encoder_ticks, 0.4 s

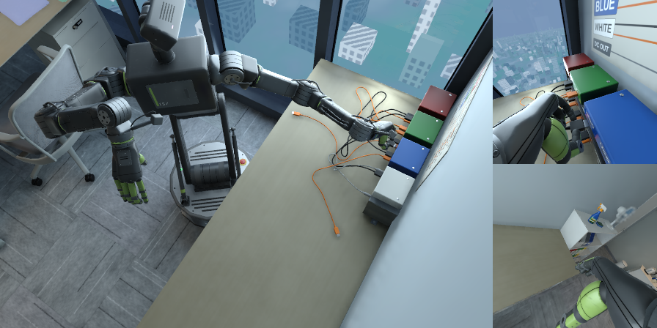R joints 123 19 -77 79 -96 101 -121, 502 -50 525, 0 0 -100, 100 0 0, 96, tips 15 -12 123, 21 106 124, 4 106 125, -13 107 122, -28 104 102. L joints 3 56 30 76 1 -96 114, 286 791 150, 29 38 -88, 80 -60 0, 8, tips 16 -30 108, 18 -59 111, 7 -45 62, -10 -43 56, -22 -42 51. Torso joints 474. Base. Camera 989 278 1526, -45 -3 -89, 9 99 -8
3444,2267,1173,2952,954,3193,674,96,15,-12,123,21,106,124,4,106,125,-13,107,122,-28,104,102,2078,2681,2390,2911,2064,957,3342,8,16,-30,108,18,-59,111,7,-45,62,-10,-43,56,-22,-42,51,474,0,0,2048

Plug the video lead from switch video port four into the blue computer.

3444,2267,1173,2952,954,3193,674,96,15,-12,123,21,106,124,4,106,125,-13,107,122,-28,104,102,2088,2679,2388,2900,2057,960,3357,0,17,-47,98,23,-36,94,7,-45,63,-11,-42,56,-21,-42,51,474,0,0,2048
